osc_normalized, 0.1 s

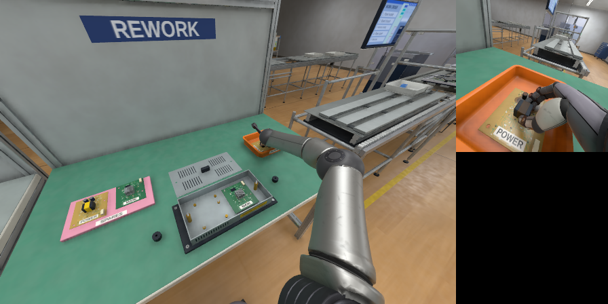R 615 -521 824, 57 1 -82, 0 -100 -1, 22, tips 12 22 104, 20 56 105, 5 57 105, -9 36 47. Base. Camera 127 -43 1305, 68 -36 -63, -47 -88 0

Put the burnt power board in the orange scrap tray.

[0.000, 0.000, 0.000, 0.000, 0.000, -0.007, 0.80, -0.003, -0.028, 0.006, 0.003, 0.016, 0.003, 0.000, 0.016, 0.003, 0.000, 0.000, 0.000, 0.000, 0.000, 0.000]
